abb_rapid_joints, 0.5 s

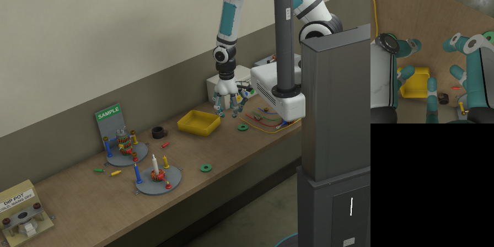R joints -44 30 134 2 15 -33, 317 255 177, 0 1 -100, 25 97 1, 62, tips 0 -39 147, 37 -12 146, 23 31 146, -23 31 146, -37 -12 146. Torso joints 877. Base. Camera -1180 730 1078, 84 -16 -51, -27 -95 -14
MoveAbsJ [-44.3,30.5,134.0,1.9,15.2,-33.3], vmax, fine, tool0;
g_MoveTo 61.7;
Set_thumb [0.0,-39.2,146.9];
Set_index [37.0,-12.2,146.5];
Set_middle [23.1,30.9,146.4];
Set_ring [-22.9,31.3,146.1];
Set_little [-36.6,-12.3,145.9];
Set_torso [876.8];
Set_base [0.0,0.0,0.0];

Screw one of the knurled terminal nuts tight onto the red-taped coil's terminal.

MoveAbsJ [-20.5,29.9,141.0,0.6,8.8,-56.4], vmax, fine, tool0;
g_MoveTo 61.6;
Set_thumb [0.0,-39.4,147.0];
Set_index [36.8,-12.4,146.6];
Set_middle [23.1,31.1,146.3];
Set_ring [-23.0,31.6,146.1];
Set_little [-36.7,-12.4,145.9];
Set_base [-0.1,-0.1,0.0];
